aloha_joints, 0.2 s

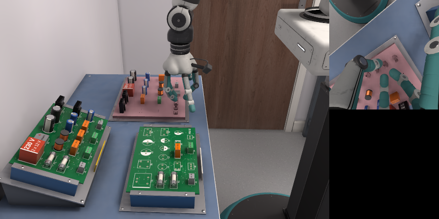R joints 4 36 127 3 17 -7, 455 -26 54, 0 1 -100, 100 1 0, 21, tips 0 -19 147, 112 -37 130, 11 15 146, -11 15 146, -113 -37 129. Torso joints 816. Base. Camera 455 846 516, 5 -86 -51, -100 -5 -1
[0.076, 0.632, 2.211, 0.046, 0.303, -0.129, 0.13, 0.000, -0.019, 0.147, 0.112, -0.037, 0.130, 0.011, 0.015, 0.146, -0.011, 0.015, 0.146, -0.113, -0.037, 0.129, 0.816, 0.000, 0.000, 0.000]

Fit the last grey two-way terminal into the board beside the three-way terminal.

[0.201, 0.659, 2.173, 0.019, 0.314, -0.229, 0.14, 0.000, -0.019, 0.147, 0.114, -0.037, 0.128, 0.011, 0.015, 0.146, -0.011, 0.015, 0.147, -0.113, -0.037, 0.130, 0.816, 0.000, 0.000, 0.000]
